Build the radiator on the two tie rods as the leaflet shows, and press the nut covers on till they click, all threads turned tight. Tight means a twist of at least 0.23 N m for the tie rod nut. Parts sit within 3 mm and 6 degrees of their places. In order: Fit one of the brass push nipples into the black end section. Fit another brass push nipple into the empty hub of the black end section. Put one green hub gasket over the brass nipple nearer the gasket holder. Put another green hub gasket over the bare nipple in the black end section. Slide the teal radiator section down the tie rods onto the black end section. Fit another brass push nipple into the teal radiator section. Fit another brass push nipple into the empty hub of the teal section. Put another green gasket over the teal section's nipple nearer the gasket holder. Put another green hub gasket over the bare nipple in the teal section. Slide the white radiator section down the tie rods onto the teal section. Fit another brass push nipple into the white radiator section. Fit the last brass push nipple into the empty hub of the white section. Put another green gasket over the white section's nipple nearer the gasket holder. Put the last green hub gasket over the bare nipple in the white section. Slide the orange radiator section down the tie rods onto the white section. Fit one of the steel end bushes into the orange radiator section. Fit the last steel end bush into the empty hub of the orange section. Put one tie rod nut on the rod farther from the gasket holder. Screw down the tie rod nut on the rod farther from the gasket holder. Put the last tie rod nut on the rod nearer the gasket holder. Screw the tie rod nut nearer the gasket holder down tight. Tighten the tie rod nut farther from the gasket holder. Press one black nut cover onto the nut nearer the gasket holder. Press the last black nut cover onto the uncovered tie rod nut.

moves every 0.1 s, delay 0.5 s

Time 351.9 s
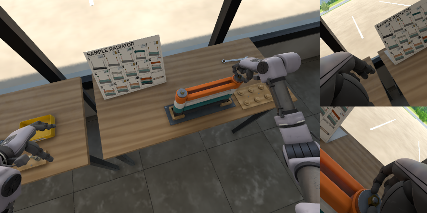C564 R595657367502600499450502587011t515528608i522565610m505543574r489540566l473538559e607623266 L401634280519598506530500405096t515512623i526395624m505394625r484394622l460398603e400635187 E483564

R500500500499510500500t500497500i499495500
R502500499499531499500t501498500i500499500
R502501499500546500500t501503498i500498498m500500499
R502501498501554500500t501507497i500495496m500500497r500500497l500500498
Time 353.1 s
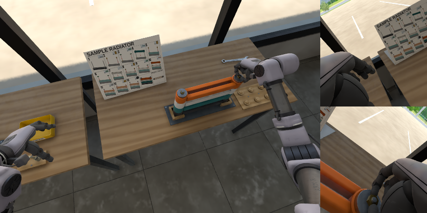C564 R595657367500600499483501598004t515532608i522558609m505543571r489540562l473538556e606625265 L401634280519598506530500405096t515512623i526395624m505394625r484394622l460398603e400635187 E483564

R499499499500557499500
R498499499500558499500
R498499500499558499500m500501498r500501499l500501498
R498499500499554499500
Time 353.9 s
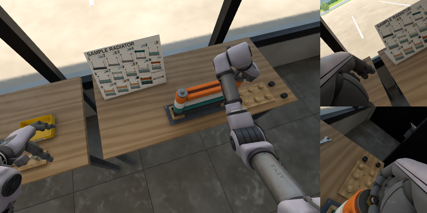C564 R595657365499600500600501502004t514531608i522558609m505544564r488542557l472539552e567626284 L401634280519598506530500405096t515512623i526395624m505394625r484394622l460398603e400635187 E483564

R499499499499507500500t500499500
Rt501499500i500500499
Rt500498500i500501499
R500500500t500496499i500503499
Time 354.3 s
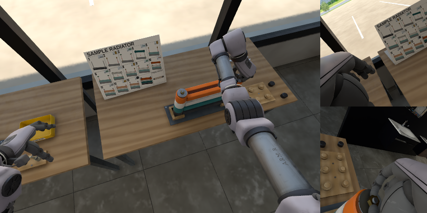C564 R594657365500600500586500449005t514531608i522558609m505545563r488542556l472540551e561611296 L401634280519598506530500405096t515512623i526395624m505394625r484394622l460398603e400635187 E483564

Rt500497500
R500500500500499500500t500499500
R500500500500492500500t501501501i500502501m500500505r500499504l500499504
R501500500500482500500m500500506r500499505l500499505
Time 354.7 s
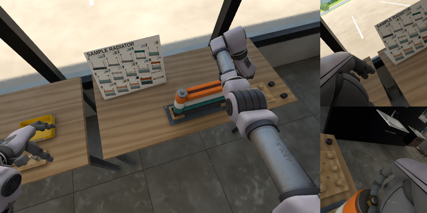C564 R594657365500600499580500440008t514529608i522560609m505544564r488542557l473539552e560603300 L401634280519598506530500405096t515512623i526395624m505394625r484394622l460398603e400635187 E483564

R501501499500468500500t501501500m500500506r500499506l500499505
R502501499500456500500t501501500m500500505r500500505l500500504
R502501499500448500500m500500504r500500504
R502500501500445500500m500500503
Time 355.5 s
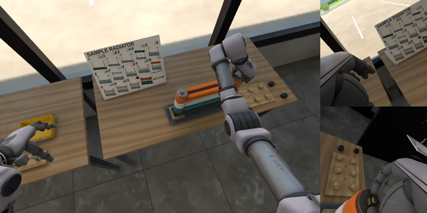C564 R595657365500600499600500497011t515528608i522564610m505543573r489540565l473538559e566624286 L401634280519598506530500405096t515512623i526395624m505394625r484394622l460398603e400635187 E483564

R501499502500443501500
R500499502500443501500
R499499503500444502500
R499500503500445502500
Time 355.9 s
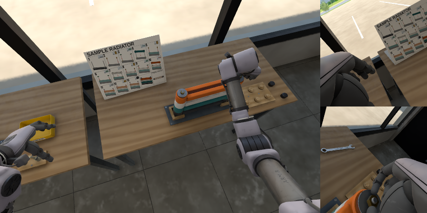C564 R595657366501600499578500563011t515528608i522564610m505543574r489540566l473538559e576633274 L401634280519598506530500405096t515512623i526395624m505394625r484394622l460398603e400635187 E483564

R500499503500444502500
R500498502500443502500
R500498502500444501500
R499498502500446501500t500501500i500499500
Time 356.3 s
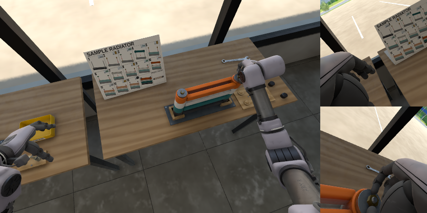C564 R595657366502600499508501600011t515528608i522564610m505543574r489540566l473538559e598631264 L401634280519598506530500405096t515512623i526395624m505394625r484394622l460398603e400635187 E483564

R498498501499457502500t500505500i500495500
R497498500499472501500
R499500500499493500500t500504500i500495500
R500501500500511500500t500498500i500499500
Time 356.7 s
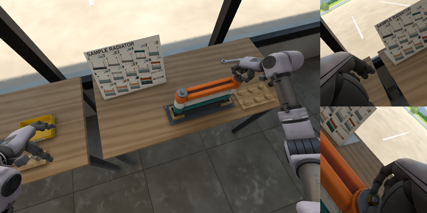C564 R595658367502600500434501575011t515528608i522564610m505543574r489540566l473538559e607621269 L401634280519598506530500405096t515512623i526395624m505394625r484394622l460398603e400635187 E483564

R502501500500530500500t501502498i500498498m500500499
R502501499500545500500t501506497i500495497m500500497r500500497l500500498
R501500498500553500500t501508497i499492496
R501500499501556500500m500500497r500500497l500500498
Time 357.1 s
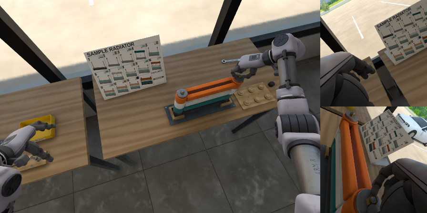C564 R594657367500600500405500532006t515531609i522560610m505543574r489540566l473538559e598612284 L401634280519598506530500405096t515512623i526395624m505394625r484394622l460398603e400635187 E483564

R501500499501557500500t502508497i500492496m500500497r500500497l500500498
R500499499501558500500m500500497l500500498
R500499499501558500500m500500497r500500497l500500498
R500499499501557499500m500500497r500501497l500500498
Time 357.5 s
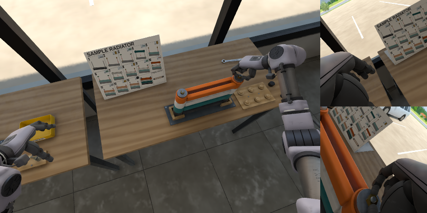C564 R595657367501600499431501572004t515532608i522559609m505543572r489540564l473538558e605618275 L401634280519598506530500405096t515512623i526395624m505394625r484394622l460398603e400635187 E483564

R500499499501558499500
R499499499501558499500m500500497r500501498l500501498
R499499499500558499500
R498499499500558499500
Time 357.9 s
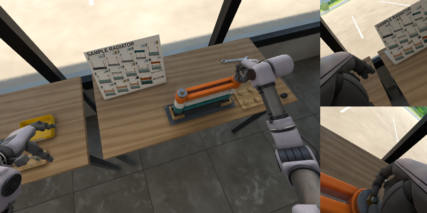C564 R595657366500600499503501600004t514532608i522558609m505543568r489540561l473538555e603628264 L401634280519598506530500405096t515512623i526395624m505394625r484394622l460398603e400635187 E483564

R498499500499557499500m500501499r500501499l500501498
R498499500499558499500
R498499501499555499500
R498499501499551499500i499493497m500501499l500501500
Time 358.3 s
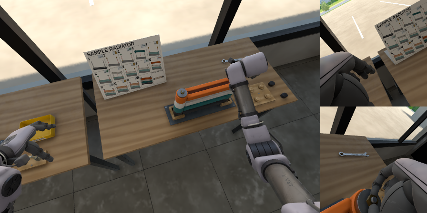C564 R595657366499600500575501566004t514532608i522558609m505543565r488542557l473539553e584635269 L401634280519598506530500405096t515512623i526395624m505394625r484394622l460398603e400635187 E483564

R499499501499541499500t502503499i500497499
R499499501500530499500t501500500i500499500m500499500l500499500
R499499500500513499500t500499500i500501500m500499501l500499500
R500499500499496500500
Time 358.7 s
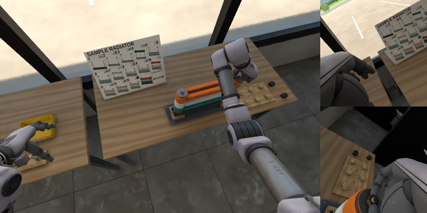C564 R595658365499600500600501492004t514532608i522558609m505544563r488543556l472540551e567626284 L401634280519598506530500405096t515512623i526395624m505394625r484394622l460398603e400635187 E483564

R500500499499477500500t500499500i500501499
R501500499500462500500t500498500i500501499
R501501499500452500500t501496500i501503500
R502500500500447500500t500498500i500503500
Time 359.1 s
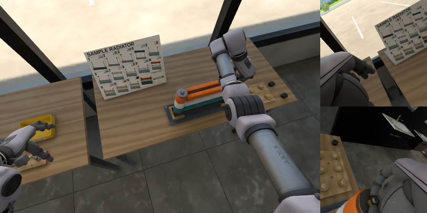C564 R594658365500600501583500444005t513531608i522559609m505544563r488543556l472540551e561607298 L401634280519598506530500405096t515512623i526395624m505394625r484394622l460398603e400635187 E483564

R502499501500444500500
R502499501500444500500t501501500m500499503r500499503l500499503
R502500502500444500500i500501500m500500506r500499505l500499504
R501500502500443501500i500501501m500500506r500499505l500499505
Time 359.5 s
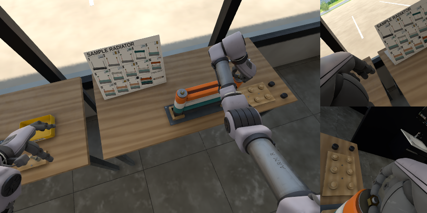C564 R595657365500600500598500478008t513529608i522561609m505544564r488543556l472539551e563617292 L401634280519598506530500405096t515512623i526395624m505394625r484394622l460398603e400635187 E483564

R500499503500444501500t501500500m500500506r500499505l500499505
R500499503501444501500m500500505r500499505
R500499502500443501500l500500502
R500499502500444502500l500500501
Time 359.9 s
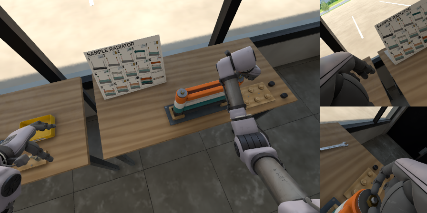C564 R595657366501600499584500555010t514528608i522563609m505543565r488542558l473539553e574633276 L401634280519598506530500405096t515512623i526395624m505394625r484394622l460398603e400635187 E483564

R499499503500443502500
R500499503500444502500
R500499502500444502500
R500499502499444502500
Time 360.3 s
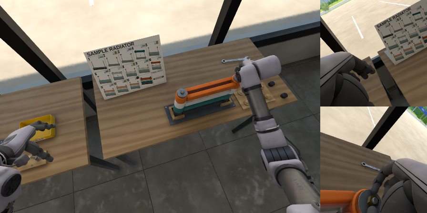C564 R595658366502600499519500598011t515528608i522564610m505543573r489540565l473538558e595633265 L401634280519598506530500405096t515512623i526395624m505394625r484394622l460398603e400635187 E483564

R498498501499451501500t500503500i500497500
R497498501500465501500t500505500i499495500
R498499499500479501500i499495500
R499500499500490500500t500498500i499495500
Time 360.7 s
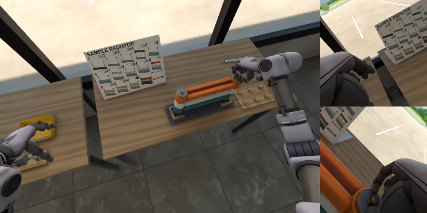C564 R595658367502600500442501582011t515528608i522564610m505544574r489540566l473538559e607622267 L401634280519598506530500405096t515512623i526395624m505394625r484394622l460398603e400635187 E483564

Rt500498500i500499500
Rt501502499i500497498m500500499
Rt501507497i500495496m500500497r500500497l500500498
R501500500499504500500t501509497i499493496
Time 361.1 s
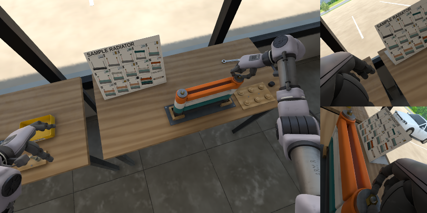C564 R594657367500600500405500531006t515531608i522560610m505544574r489540566l473538559e598611285 L401634280519598506530500405096t515512623i526395624m505394625r484394622l460398603e400635187 E483564

R501500501500511500500m500500497r500500497l500500497
R502500501500523500500t501508497i499492496m500500497r500500497
R502500500500539500500m500500497l500500498
R502500500500551500500t501508497m500500497r500500497l500500498
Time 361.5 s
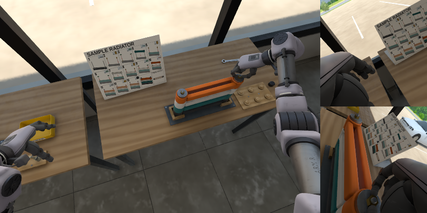C564 R594657367501600500404500529005t516531608i522558609m505544573r489540565l473538559e597610286 L401634280519598506530500405096t515512623i526395624m505394625r484394622l460398603e400635187 E483564

R501500499501556500500m500500497r500501497l500500498
R501499499501557500500
R501499499501557500500m500500497r500501498l500501498
R501500499501557500500
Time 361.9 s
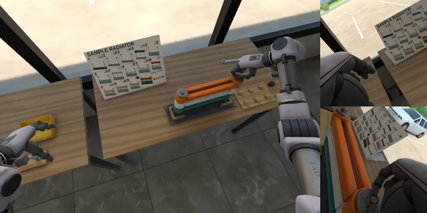C564 R595658367501600499413501550004t515532608i522558609m505544569r489541561l473538556e600614281 L401634280519598506530500405096t515512623i526395624m505394625r484394622l460398603e400635187 E483564

R501500499501558500500t503508497m500501498r500501498
R500500499500558500500l500501499
R500500499500557500500
R499500499499557499500
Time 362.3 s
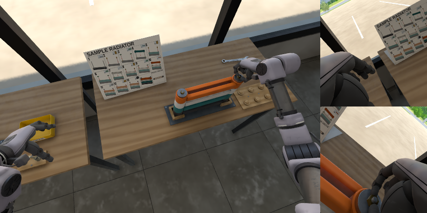C564 R595657367501600499473501596004t514532608i522558609m505544566r488541558l473538554e607624266 L401634280519598506530500405096t515512623i526395624m505394625r484394622l460398603e400635187 E483564

R499500499499557499500
R498499499499557499500
R498499499499557500500
R498499500499556500500
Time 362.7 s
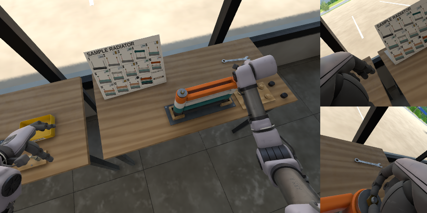C564 R595658366499600500552500586004t514532608i522558609m505545563r488543556l473539552e592634266 L401634280519598506530500405096t515512623i526395624m505394625r484394622l460398603e400635187 E483564

R498499500498552500500
R498499501498547500500t502506498i499495498l500501499
R498499500499536500500t501502499i500498499l500501500
R499499500499522500500t501500500i500501500l500499500
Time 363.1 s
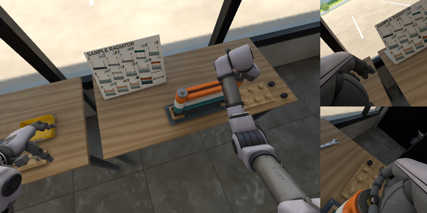C564 R595658365500600501599500512004t514532608i522558609m505545563r488543556l472539551e568628282 L401634280519598506530500405096t515512623i526395624m505394625r484394622l460398603e400635187 E483564

R499499499499505500500t501499500l500499501
R499499500498487501500t501499500i500501500
R500501498498469501500t501499500i500501500
R501501499499456501500t500497500i500503500
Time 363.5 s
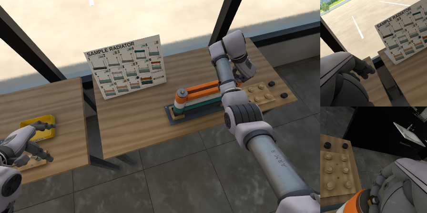C564 R595658365500600501589500454004t513532608i522558609m505545563r488543556l472540551e562614294 L401634280519598506530500405096t515512623i526395624m505394625r484394622l460398603e400635187 E483564

R501501499500449500500t500496500i500504500
R502500500500445500500t500497500i500502500
R502500501500444500500t501500500i500502500m500499505r500498504l500499503
R501500502500443500500m500498507r500497506l500499505
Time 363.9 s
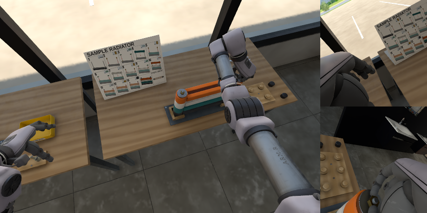C564 R595657366500600500589500455007t514530608i522560610m505545563r488543556l472539552e561609297 L401634280519598506530500405096t515512623i526395624m505394625r484394622l460398603e400635187 E483564

R500500502500443501500m500499507r500498506l500499505
R500499502500444501500t501501500i500501500m500500506r500500506l500499504
R500499503500443501500
R500499503500444501500l500500502
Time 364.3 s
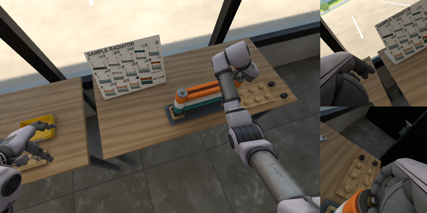C564 R595658365500600499593500536012t514527608i522563610m505544565r488542557l473539553e572631278 L401634280519598506530500405096t515512623i526395624m505394625r484394622l460398603e400635187 E483564

R499499502500443502500r500500501
R499499502500443502500
R500499502500444502500
R500499503499443502500
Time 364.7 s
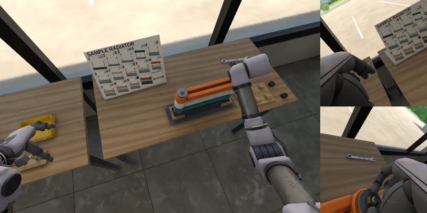C564 R595658366502600499547500588011t515528608i522564610m505543573r489540564l473537558e586635268 L401634280519598506530500405096t515512623i526395624m505394625r484394622l460398603e400635187 E483564

R499499502499444502500
R498499502499446502500t500501500i500499500m500500501
R498499500500459502500t500505500i500495500
R497499500500473501500
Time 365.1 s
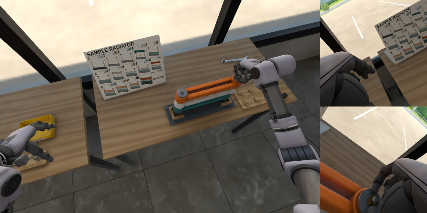C564 R595658367502600499468501595011t515528608i522565609m505543574r489540566l473538560e605626264 L401634280519598506530500405096t515512623i526395624m505394625r484394622l460398603e400635187 E483564

R499500499500493500500i500495500
R500500500500510500500t500497500
R502500500500531499500t501501499i500498499m500500499
R502500500500546499500t501505497i500496497m500500497r500500497l500500498
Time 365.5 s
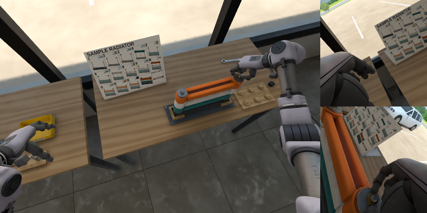C564 R595658367501600500411501546010t515529608i522564609m505543574r489540566l473538560e602616278 L401634280519598506530500405096t515512623i526395624m505394625r484394622l460398603e400635187 E483564

R501500498500554500500t501508497i500493496
R501500498501555501500m500500497r500500497l500500497
R500500499501556501500t501508497i499492496m500500497r500500497
R500500499501557500500m500500497l500500498
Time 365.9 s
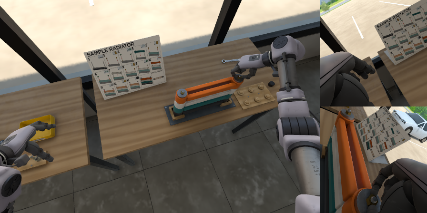C564 R594658367500600500410500543006t515530609i522559610m505543574r489540566l473538560e599613283 L401634280519598506530500405096t515512623i526395624m505394625r484394622l460398603e400635187 E483564

R500499499501558500500t502507497m500500497r500500497l500500498
R500499499501558499500m500500497r500501497l500500498
R500499499501557499500
R499499499500558499500m500500497r500501498l500501498
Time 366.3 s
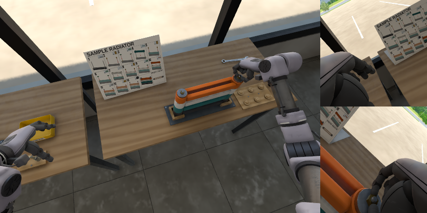C564 R595658367500600499473501596004t514532608i522559609m505543570r489540562l473538556e606625265 L401634280519598506530500405096t515512623i526395624m505394625r484394622l460398603e400635187 E483564

R499499499500557499500
R498499499500558499500
R498499500500558498500m500501498r500501499l500501498
R498499500499557499500
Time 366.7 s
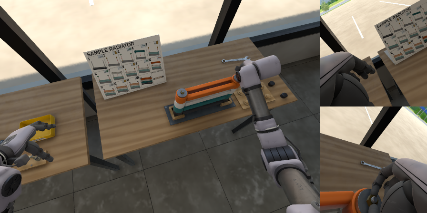C564 R596658366499600499542501591004t514532608i522558609m505544567r488541558l473538554e595633265 L401634280519598506530500405096t515512623i526395624m505394625r484394622l460398603e400635187 E483564

R498499500499554499500
R498499501499551499500t504508498l500501499
R498499501499542499500t502504499i500497499
R498498501500531499500t500499500i500500501l500500501
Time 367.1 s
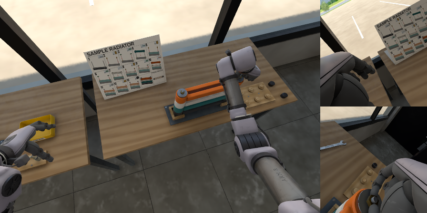C564 R595658365499600500595501532004t514532607i522558609m505544564r488542557l473539553e574632276 L401634280519598506530500405096t515512623i526395624m505394625r484394622l460398603e400635187 E483564

R499499500500517499500i500501500l500499501
R499499500499508500500t500499500
Rt500499500
Rt500498500i500501500
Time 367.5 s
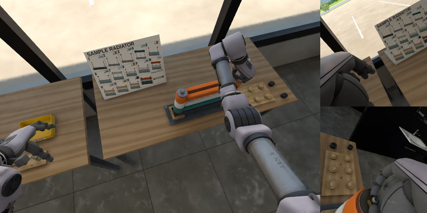C564 R595658365500600500591500459004t514532608i522558609m505545563r488542556l472540551e563617292 L401634280519598506530500405096t515512623i526395624m505394625r484394622l460398603e400635187 E483564

R500500499t500497500i500502499
Ri500503499
R500500500500498500500t501500500
R500500500500491500500i500502500m500499504r500499503l500499502
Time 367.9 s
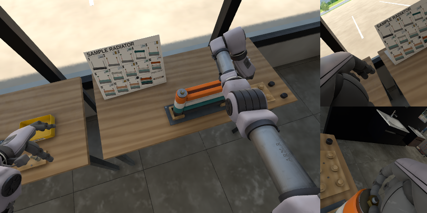C564 R594658365500600500580500440007t513530608i522560609m505545563r488542556l472539552e560603300 L401634280519598506530500405096t515512623i526395624m505394625r484394622l460398603e400635187 E483564

R501501500500482500500i500501501m500500506r500498506l500499505
R501501499500468500500t501500501i500501501m500500506r500498506
R502500500500457500500m500500506r500499505l500499505
R502501499500449500500m500499505r500500504
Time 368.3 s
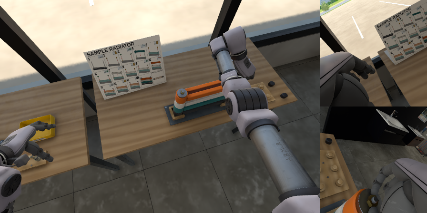C564 R594658365500600499580500441011t513528608i522563609m505545563r488542556l472539552e560603300 L401634280519598506530500405096t515512623i526395624m505394625r484394622l460398603e400635187 E483564

R502500500500446500500t501500500r500500503
R502500501500444500500m500500502l500500501
R501500502500443501500
R501499502501443501500
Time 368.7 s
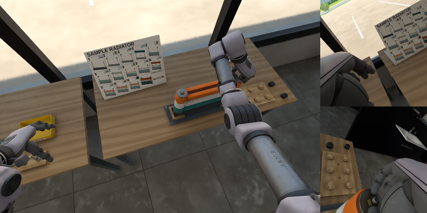C564 R594658365500600499595500470011t514528608i522564609m505544569r489540562l473538556e562614294 L401634280519598506530500405096t515512623i526395624m505394625r484394622l460398603e400635187 E483564

R501499502501444501500
R501500503500444501500
R500499503500443501500
R499499502500444501500
